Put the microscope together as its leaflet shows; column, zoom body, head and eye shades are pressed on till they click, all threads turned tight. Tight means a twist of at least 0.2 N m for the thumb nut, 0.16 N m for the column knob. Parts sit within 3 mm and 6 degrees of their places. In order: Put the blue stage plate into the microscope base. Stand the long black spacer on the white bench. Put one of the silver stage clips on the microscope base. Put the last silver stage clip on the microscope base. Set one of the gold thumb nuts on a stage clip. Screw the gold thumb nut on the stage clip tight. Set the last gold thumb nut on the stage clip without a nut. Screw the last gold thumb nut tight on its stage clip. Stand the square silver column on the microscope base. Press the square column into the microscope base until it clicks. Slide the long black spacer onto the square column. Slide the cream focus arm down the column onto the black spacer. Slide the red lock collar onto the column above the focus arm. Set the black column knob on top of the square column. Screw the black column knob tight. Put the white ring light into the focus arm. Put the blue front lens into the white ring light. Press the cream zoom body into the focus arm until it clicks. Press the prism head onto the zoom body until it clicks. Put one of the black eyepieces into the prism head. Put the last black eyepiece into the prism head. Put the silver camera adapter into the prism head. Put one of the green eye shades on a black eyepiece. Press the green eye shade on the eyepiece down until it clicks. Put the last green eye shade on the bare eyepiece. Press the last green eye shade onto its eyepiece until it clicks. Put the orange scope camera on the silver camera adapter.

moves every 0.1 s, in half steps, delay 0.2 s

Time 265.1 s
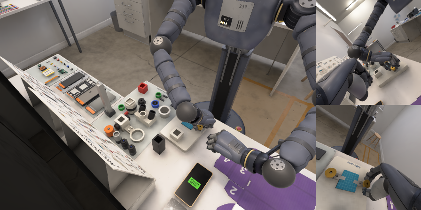C549 R535678369500600500584500554020t515528625i524563626m506563626r491540566l479539560e497610426 L539653333468587538557550435000t521456580i518453624m506456574r490460566l478461560e625612348

Rt501518494i498491496m500492495r500500497
Rt502520493i498490496m500491495l500500497
Rt502520494i498489496m500490496r500500497
Rr500500497l501500498
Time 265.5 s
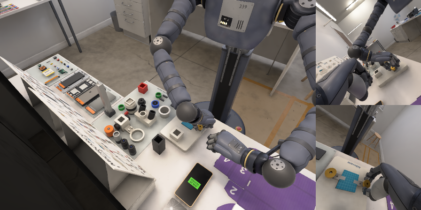C549 R535678369500600500584500554017t515530624i524562625m506562625r491540564l479539557e497610427 L539653333468587538557550435000t521456580i518453624m506456574r490460566l478461560e625612348

Rl501501498
Rr499500497l500501498
hold
Rr500500497l500500498
R501498505
Rr500501498l500501498
